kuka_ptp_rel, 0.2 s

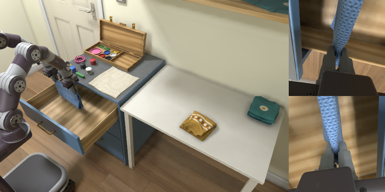R joints -12 36 13 93 -4 30 -72, 508 -105 785, 12 -1 -99, 99 -4 12, 11. L joints -14 41 9 90 -13 34 -67, 523 103 786, 12 10 -99, -99 4 -12, 10. Torso joints 577. Base. Camera -160 -1073 1751, 62 39 -68, 54 -84 0

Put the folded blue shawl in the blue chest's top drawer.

R: PTP_REL {A1 -0.10, A2 0.06, A3 0.73, A4 0.90, A5 0.96, A6 -0.44, A7 -0.70}
R: GRIP(6.1)
L: PTP_REL {A1 -0.05, A2 -0.05, A3 0.72, A4 1.03, A5 0.47, A6 -0.51, A7 -0.24}
L: GRIP(5.2)
